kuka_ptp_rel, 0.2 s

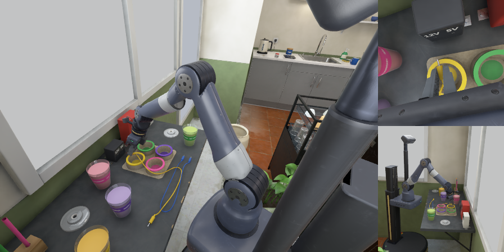R joints -1 43 82 24 43 -42, 588 76 72, 23 27 -93, 48 -87 -13, 11. Torso joints 503. Base. Camera -34 433 673, 51 -66 -55, -77 -64 5

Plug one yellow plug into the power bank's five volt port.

PTP_REL {A1 0.16, A2 3.93, A3 -5.24, A4 -1.36, A5 0.74, A6 5.79}
GRIP(0.0)
